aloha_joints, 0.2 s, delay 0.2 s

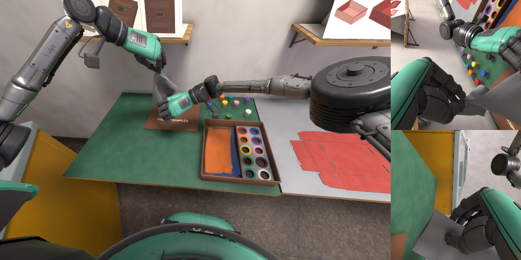R joints 96 3 -120 60 7 53 16, 491 194 179, 27 76 -60, -89 44 16, 16, tips 16 31 125, 21 61 126, 4 62 125, -13 62 122, -28 62 109. L joints 61 54 -33 103 -93 75 119, 552 208 336, 54 4 -84, -6 100 1, 0, tips 14 -36 123, 22 -48 125, 4 -46 126, -13 -47 122, -28 -49 109. Torso joints 273. Base. Head 8 46. Camera 120 11 561, 62 10 -78, 14 -99 -1
[1.068, 0.942, -0.576, 1.805, -1.629, 1.303, 2.081, 0.00, 0.014, -0.036, 0.123, 0.022, -0.048, 0.125, 0.004, -0.046, 0.126, -0.013, -0.047, 0.122, -0.028, -0.049, 0.109, 1.682, 0.058, -2.097, 1.043, 0.125, 0.918, 0.285, 0.17, 0.016, 0.031, 0.125, 0.021, 0.061, 0.126, 0.004, 0.062, 0.125, -0.013, 0.062, 0.122, -0.028, 0.062, 0.109, 0.273, 0.000, 0.000, 0.000, 0.140, 0.803]

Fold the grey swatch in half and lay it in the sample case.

[1.068, 0.942, -0.576, 1.805, -1.629, 1.303, 2.081, 0.00, 0.017, -0.052, 0.118, 0.020, -0.037, 0.120, 0.005, -0.041, 0.123, -0.013, -0.047, 0.122, -0.027, -0.050, 0.109, 1.681, 0.058, -2.097, 1.043, 0.125, 0.918, 0.286, 0.00, 0.015, 0.040, 0.125, 0.021, 0.051, 0.126, 0.004, 0.054, 0.126, -0.013, 0.053, 0.122, -0.028, 0.054, 0.109, 0.273, 0.000, 0.000, 0.000, 0.141, 0.803]
